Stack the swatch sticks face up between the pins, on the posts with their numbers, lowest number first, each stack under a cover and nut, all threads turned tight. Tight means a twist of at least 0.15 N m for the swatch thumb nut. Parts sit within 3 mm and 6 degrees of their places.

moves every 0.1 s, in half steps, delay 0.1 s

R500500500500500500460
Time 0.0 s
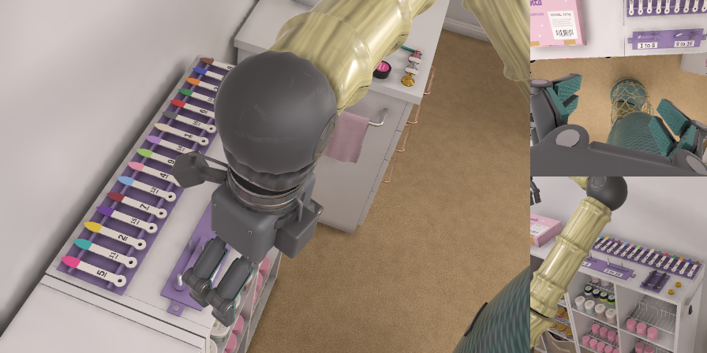C553 R506629316500600500564500577112e573589415

R497504510500500500460
R495512524500498500460
R490522546500496500460
R482530567500496500460
R479540585500494498461
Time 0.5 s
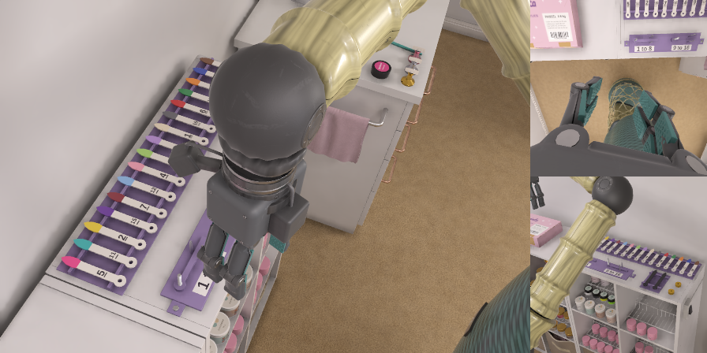C553 R504632323500600500562500578057e573591419

R477546597500492498500
R475550599500492500500
R475550599500492502500
R477552599500492500500
R477552599500492500500
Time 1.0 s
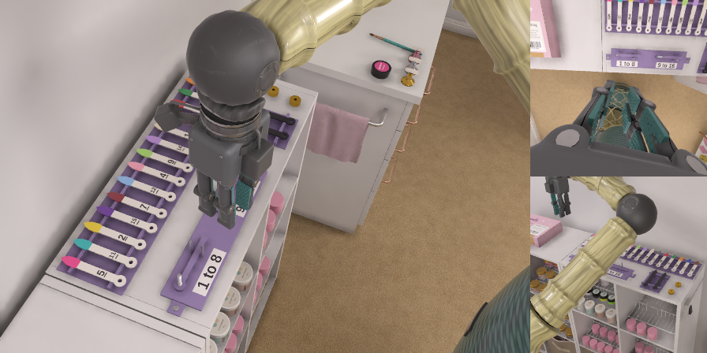C553 R498645350500600499556501583024e578604436

R475554597502492500500
R477556597502494500500
R477556595502494500500
R477558595500492500500
R477558595500492500500
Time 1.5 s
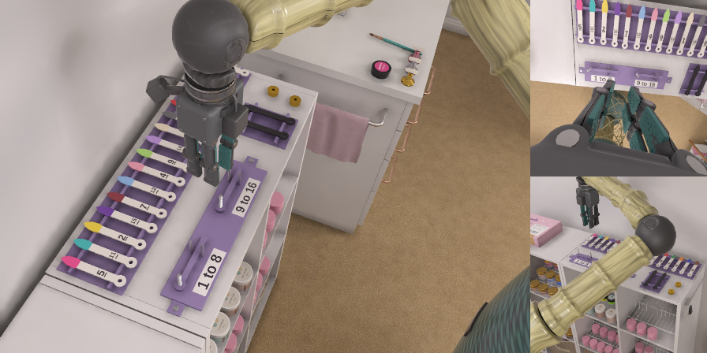C553 R491661377500600500550500586024e584617450

R477560595502492500500
R477562593502492502500
R477564591502492502500
R477566591500492500500
R477568589500492500500
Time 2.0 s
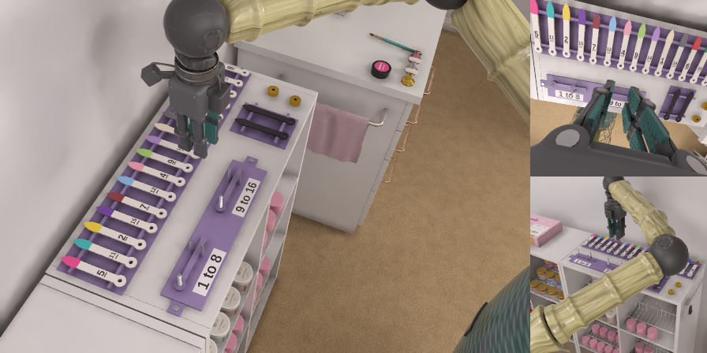C553 R485678403500600500543500590024e589629460

R477570587502494502500
R479572585502494502500
R482566575502492500500
R483560563502494500500e505542512
R486546545500496502500
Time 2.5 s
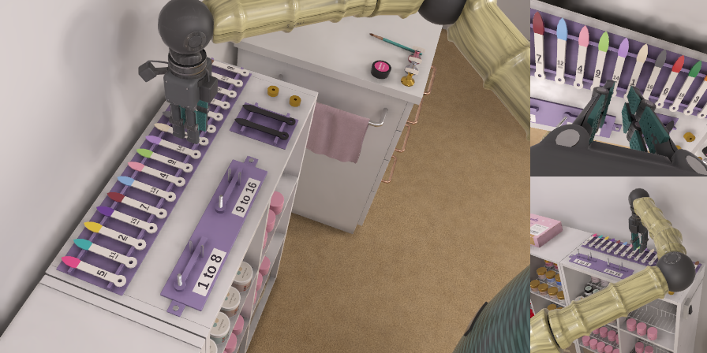C553 R479697426501600500537500593024e592641465

R492532532
R497516518502498500500
R498508506
R498502500
hold
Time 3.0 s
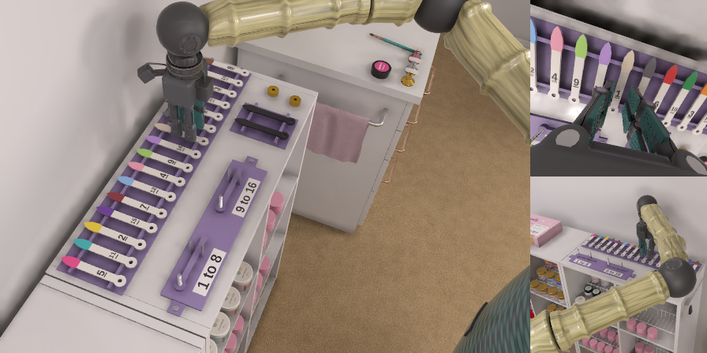C553 R477704432500600500535500594024e593647466

hold
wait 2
R498504500
R498508500
R498514500
R498518498
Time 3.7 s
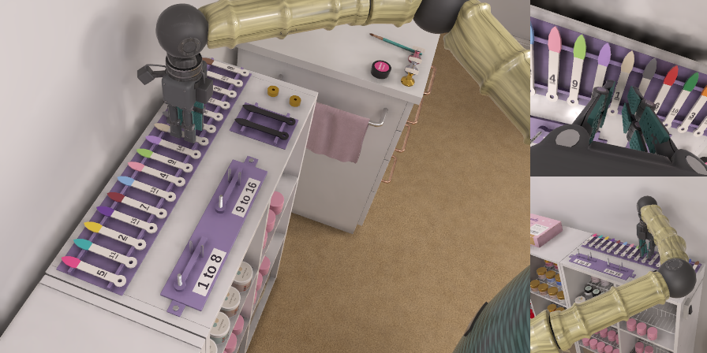C553 R477705433500600500535500594024e592647466

R500516498
R500510500500500502495
R500504500
hold
hold
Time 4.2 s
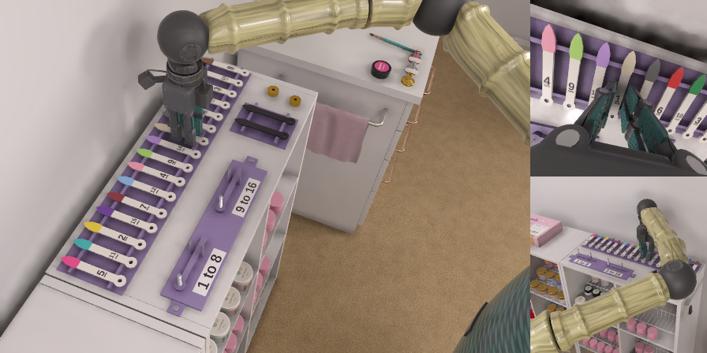C553 R477708433499600500535500593019e592649467

R500502498500498500490
R500502500500498500490
R500502500500500500493
R500502500500502500493
R500500500500500500493
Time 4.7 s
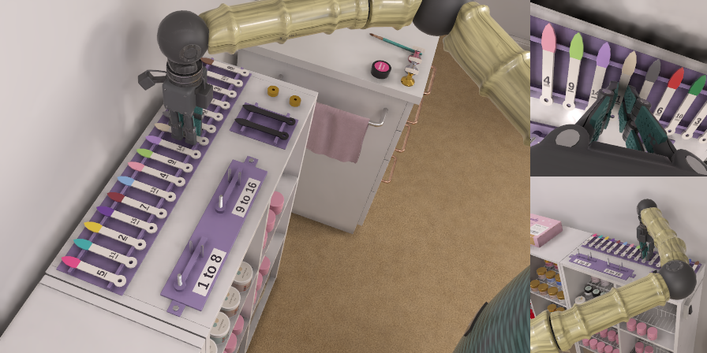C553 R477708433500600500535500594013e592649467

R500490498
R500476496500502500500
R501454484500510500500
R504442466500520500500
R505448440500536498500
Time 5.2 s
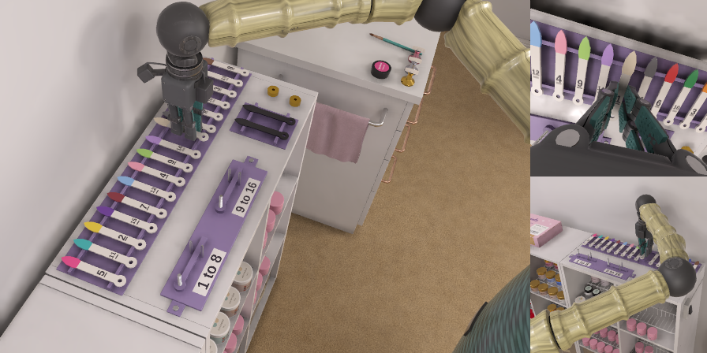C553 R477701430499600500540500592013e592646466

R508466420500550498500
R509484404500558500500
R509494396500564500500
R512498392498566500500e471484476
R510500390498566500500e467482472
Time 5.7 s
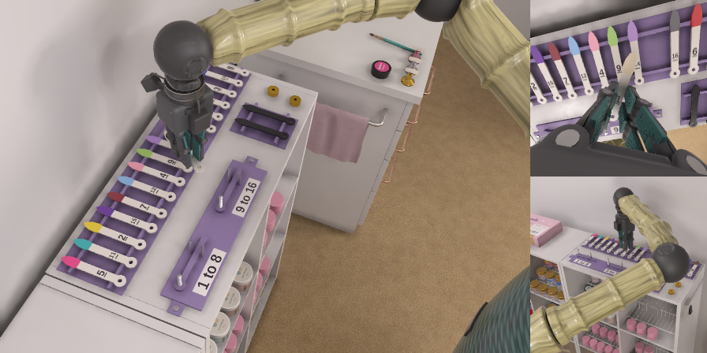C553 R480695406500600501580500560013e588637461

R510500392498566500500e466478468
R512498392500566500500e464474464
R512498392500568500500
R512500394498566500500
R509502406498558500500
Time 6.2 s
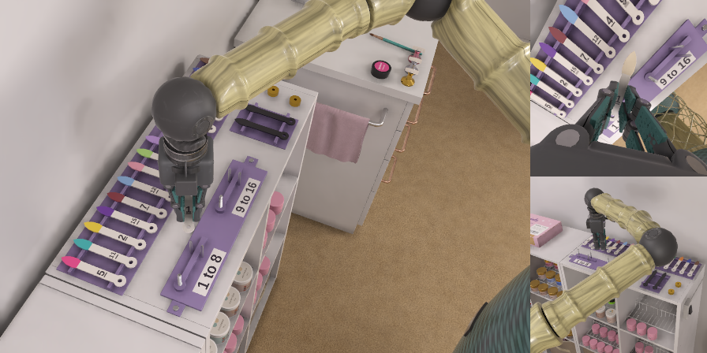C553 R483695377500600501600500501013e578630452

R508504422500548500500
R505502444498536500500
R504502464498524500500
R503504482500512500500
R500502492500506500500
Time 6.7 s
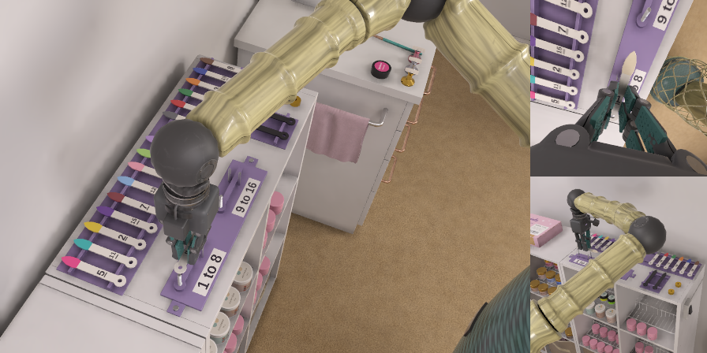C553 R484696360500600500594500466013e571625443

hold
hold
hold
R498506496
R496510494
R498508496
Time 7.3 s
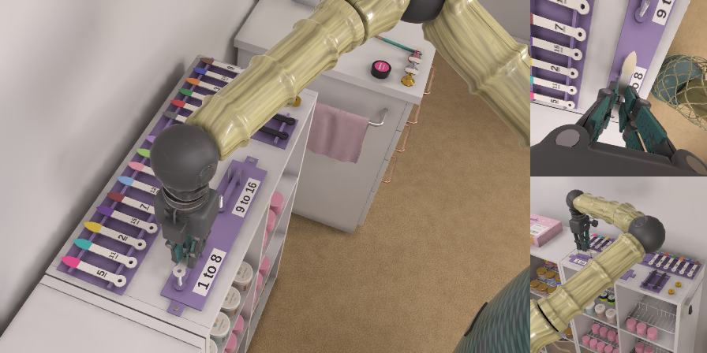C553 R484697359500600500593500465013e570625442

hold
hold
R500500500500502500500
hold
hold
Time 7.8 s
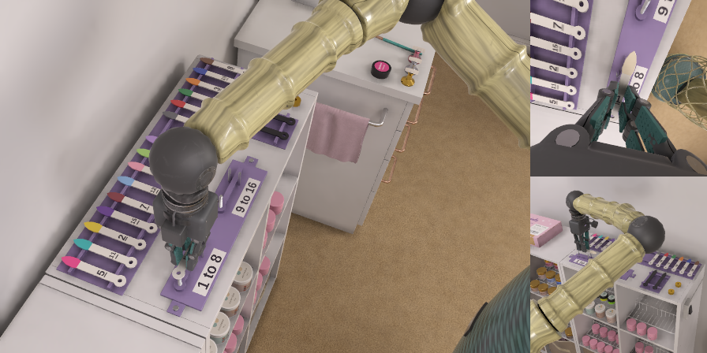C553 R484697359500600500593500464013e570625442

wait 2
R500502500
R500504502
R500506502
R500506500
R500508498
R500510498
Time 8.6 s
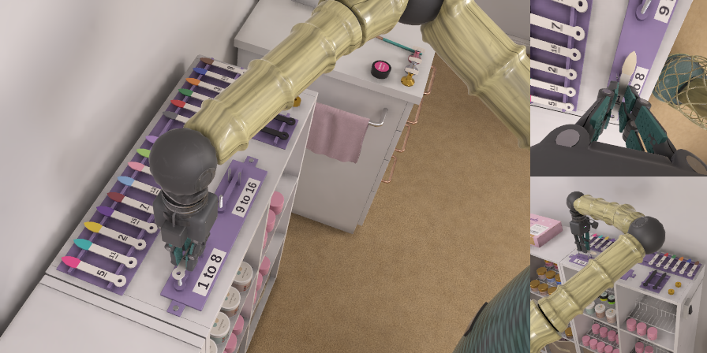C553 R484698359500600500593500464013e570626442

R500512500
R500516500
R498496498
hold
hold
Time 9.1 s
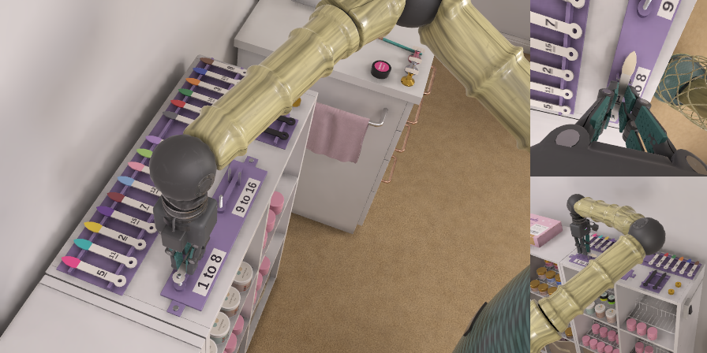C553 R484701359501600500593499464013e569627442

R500500500
hold
hold
R500490500
R500486500
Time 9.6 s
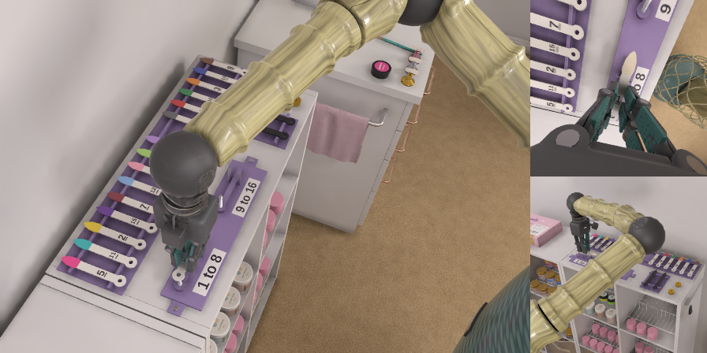C553 R484699359500600500593500464013e570626442

R500490500
hold
hold
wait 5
R502502498500498500500
R502504498
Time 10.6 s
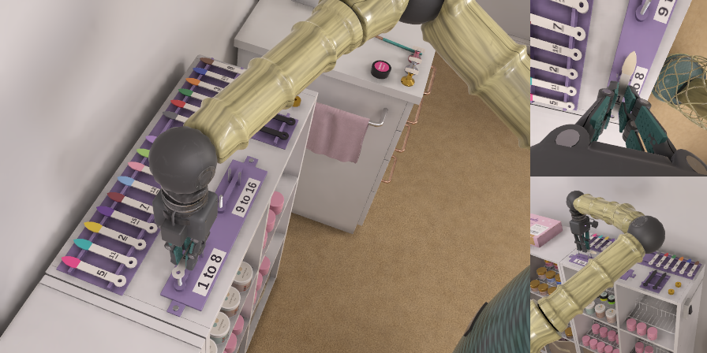C553 R484697359500600500593500464013e570625442

R500508500
R500510500
R500512500
R500510500
R500510500
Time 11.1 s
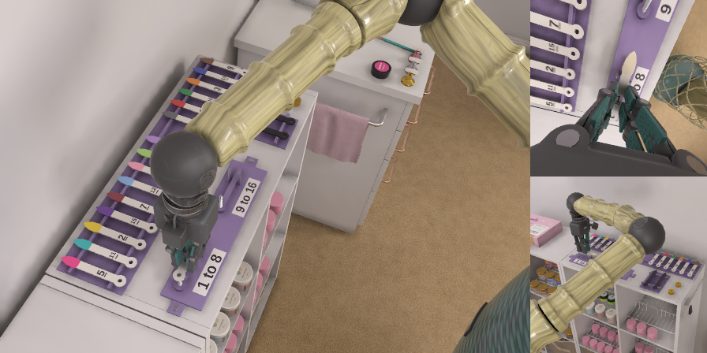C553 R484700359500600500594500465013e570626442

R500510498
R500510498
R500510500
R500512500
R500512500
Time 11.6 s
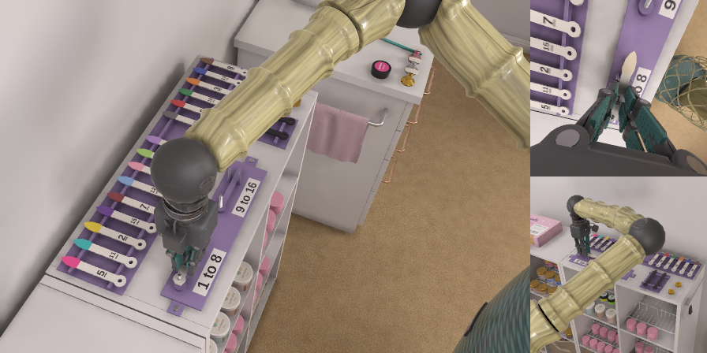C553 R484703359500600500594500465013e569628442

R500510500
R500510500
R500512498
R500512498
R500510500
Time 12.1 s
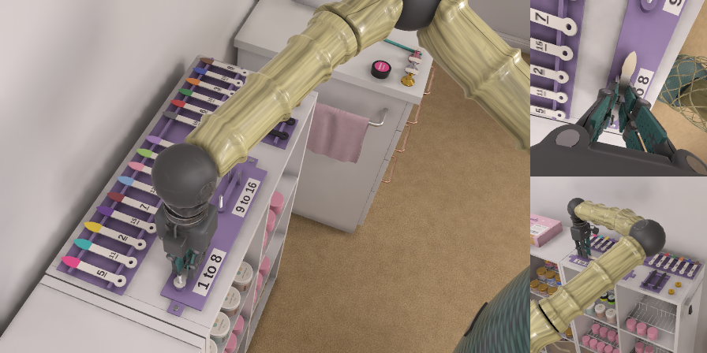C553 R484706359500600500594500465013e568629442

hold
hold
R500500500500500500511
hold
hold
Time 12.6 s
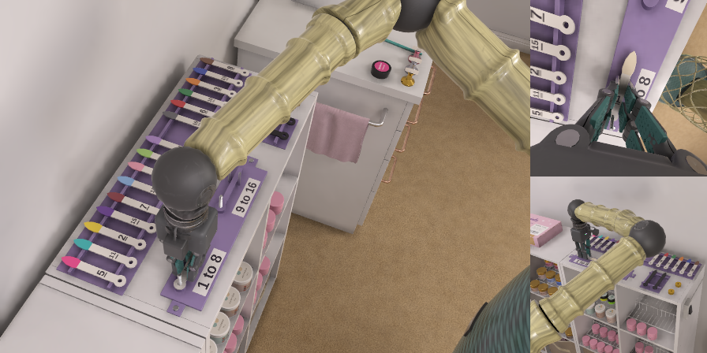C553 R484707359500600500594500465014e568630442

hold
hold
R500490500
R500476500
R500460500
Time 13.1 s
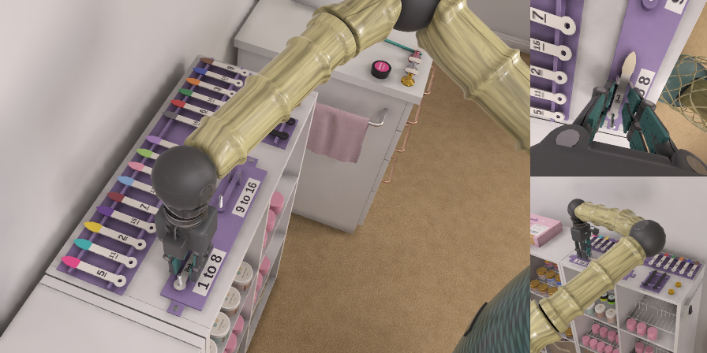C553 R484706359500600500594500465024e568629442

R500452498
R494454500500494500500
R488466505500482500500
R477482511500464500500
R465488514500448500500
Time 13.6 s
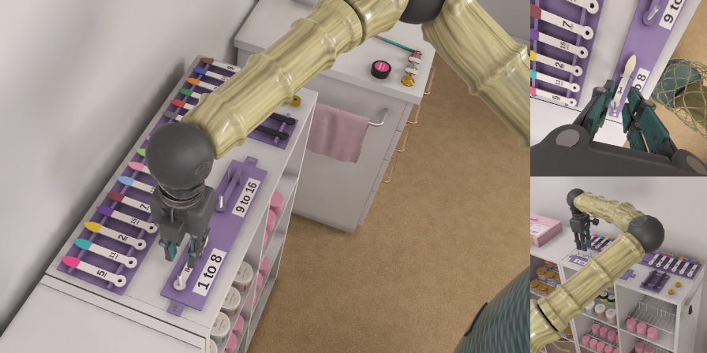C553 R482695360500600500597500474024e570625442

R455492518500434500500
R449498521500426500500
R447502523500422500500
R447500521500420502500
R449502521500420502500
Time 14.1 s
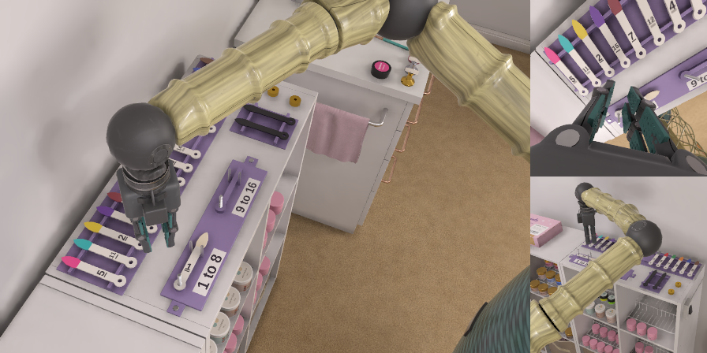C553 R469694365501600500592500539024e565632439

R449506521500420502500
R451514519502426502500
R457524518502436500500
R467534512500450500500
R480542509500466502500
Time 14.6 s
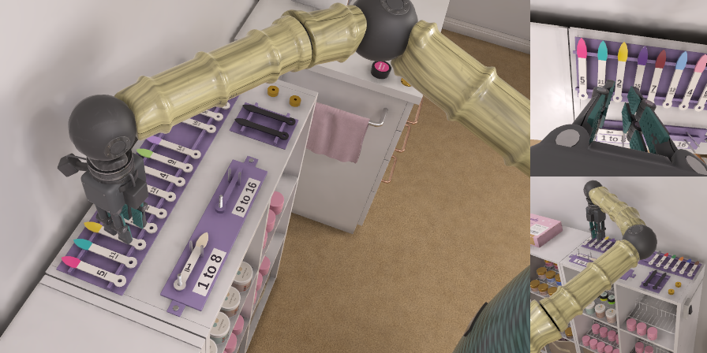C553 R456698371501600500547500588024e558640435

R490538505502482502500
R496522502500492502500
R498510500
hold
hold
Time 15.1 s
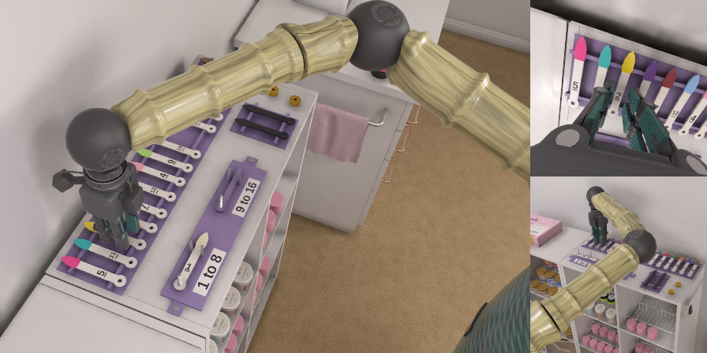C553 R454705372500600500535500594024e557645435

R500498498
hold
hold
R500502500
R500508498
R500514498
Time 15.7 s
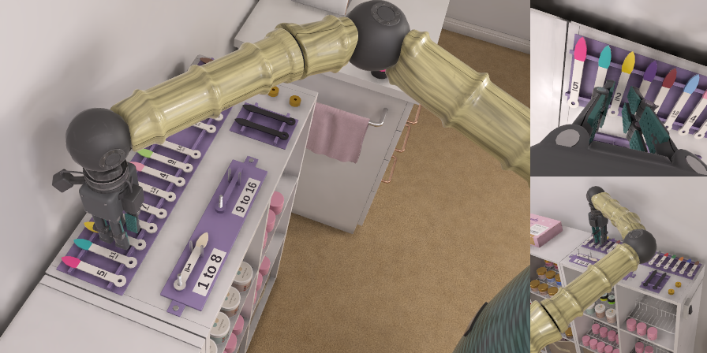C553 R454705372500600500535500594024e557645435

R500514498502498500500
R500510500500498500495
R500504500500500500500
R500502500
hold
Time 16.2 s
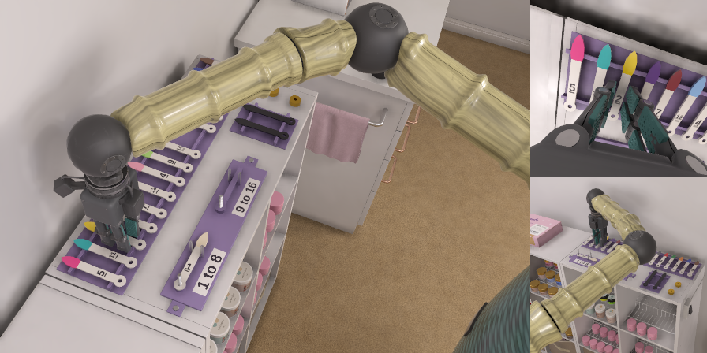C553 R454708372500600500535500594019e556646435

R500502498500500500481
hold
hold
hold
R500500500
R500490500e502502502
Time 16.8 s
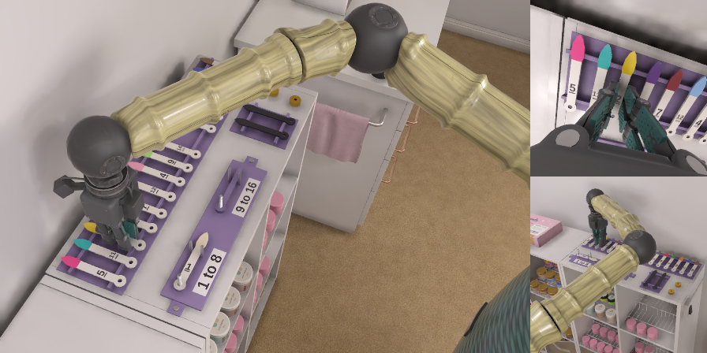C553 R454708372500600500535500594013e556646435

R500474500500502500500
R508454496500512500500
R518442493500524500500
R529450487500542500500
R539466484500558498500
